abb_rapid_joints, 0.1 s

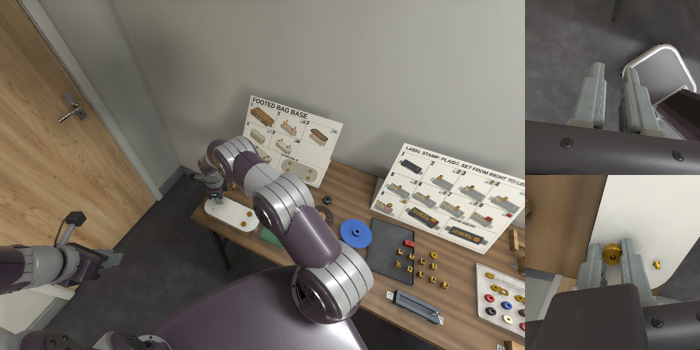R joints -15 67 18 58 0 37 126, 542 -62 58, 0 0 -100, -93 37 0, 19. L joints 30 -1 23 133 56 27 57, 331 245 294, 30 -26 -92, -67 -74 -1, 18. Torso joints 856. Base. Head -23 53. Camera 11 -28 884, 56 -23 -80, -39 -92 0
T_ROB_R: MoveAbsJ [-14.8,67.3,18.0,57.9,-0.1,36.7,126.3], vmax, fine, tool0;
T_ROB_R: g_MoveTo 18.8;
T_ROB_L: MoveAbsJ [29.7,-1.1,23.4,133.4,55.9,27.3,56.7], vmax, fine, tool0;
T_ROB_L: g_MoveTo 18.0;
Set_torso [855.7];
Set_base [0.0,0.0,0.0];
Set_head [-22.8,52.8];

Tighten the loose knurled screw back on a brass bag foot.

T_ROB_R: MoveAbsJ [-14.9,67.5,18.0,57.6,0.0,36.9,153.9], vmax, fine, tool0;
T_ROB_R: g_MoveTo 13.8;
T_ROB_L: MoveAbsJ [29.7,-1.0,23.3,133.3,55.8,27.3,56.8], vmax, fine, tool0;
Set_base [0.0,0.2,0.0];
